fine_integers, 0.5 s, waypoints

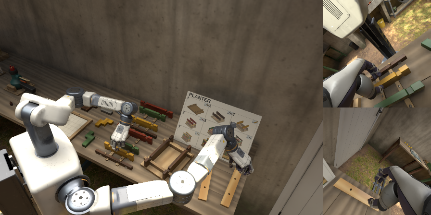R 748 -363 995, 0 1 -100, 41 -91 0, 54, tips 15 12 124, 24 81 125, 6 81 125, -10 40 66, -22 39 59. L 400 153 913, 0 0 -100, 91 41 0, 24, tips 15 -27 124, 24 -66 126, 7 -66 125, -10 -40 66, -21 -39 59. Base. Camera -14 -735 1994, 47 60 -64, 80 -60 2
74771,-36302,99520,-30673,-6582,-70,5368,1455,1246,12409,2361,8114,12544,600,8116,12485,-987,4017,6584,-2151,3929,5948,39970,15327,91275,17015,26341,-25,2398,1518,-2724,12438,2426,-6614,12590,669,-6631,12544,-973,-4001,6575,-2150,-3920,5947,0,0,0

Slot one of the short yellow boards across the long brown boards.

74773,-36286,99566,-30674,-6584,-71,5400,1465,1222,12409,2358,8132,12545,596,8133,12489,-988,4019,6588,-2097,3972,5880,39955,15354,88495,16996,26367,-18,1000,1526,-3383,12441,2382,-5614,12507,669,-5811,12551,-976,-3992,6571,-2130,-3889,5921,3,-2,1
